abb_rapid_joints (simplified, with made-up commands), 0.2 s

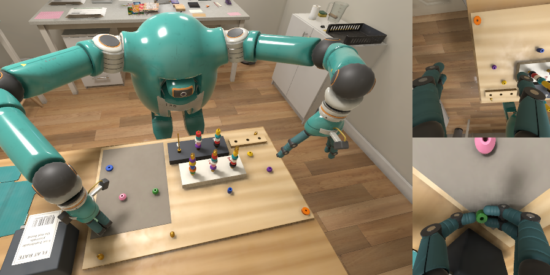R joints 105 76 -84 90 97 -77 -9, 562 -319 12, 0 0 -100, 71 71 0, 11, tips 0 -16 130, 12 12 131, -12 12 131. L joints 112 74 -65 86 -82 103 -61, 561 297 171, 0 1 -100, -17 -99 -1, 126, tips 0 76 146, 12 -74 147, -12 -73 147. Torso joints 379. Base. Camera 840 -95 622, -65 20 -74, 24 97 5
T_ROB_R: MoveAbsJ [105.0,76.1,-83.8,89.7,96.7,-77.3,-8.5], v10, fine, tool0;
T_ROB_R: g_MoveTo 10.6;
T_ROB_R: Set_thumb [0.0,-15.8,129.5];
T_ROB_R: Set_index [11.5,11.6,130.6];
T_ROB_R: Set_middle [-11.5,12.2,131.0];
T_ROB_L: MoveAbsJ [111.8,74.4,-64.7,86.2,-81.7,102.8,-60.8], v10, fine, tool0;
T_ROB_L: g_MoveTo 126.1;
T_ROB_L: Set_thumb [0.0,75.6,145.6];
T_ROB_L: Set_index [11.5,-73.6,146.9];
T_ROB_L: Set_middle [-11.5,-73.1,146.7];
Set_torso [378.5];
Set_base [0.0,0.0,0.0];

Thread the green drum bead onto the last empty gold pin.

T_ROB_R: MoveAbsJ [105.2,76.2,-83.7,89.7,96.8,-77.5,-8.5], v10, fine, tool0;
T_ROB_R: g_MoveTo 0.0;
T_ROB_R: Set_thumb [0.0,-14.1,128.4];
T_ROB_R: Set_index [11.5,10.3,129.9];
T_ROB_R: Set_middle [-11.5,9.5,129.8];
T_ROB_L: g_MoveTo 124.2;
T_ROB_L: Set_thumb [0.0,67.6,145.6];
T_ROB_L: Set_index [11.5,-66.7,146.9];
T_ROB_L: Set_middle [-11.5,-66.1,146.7];
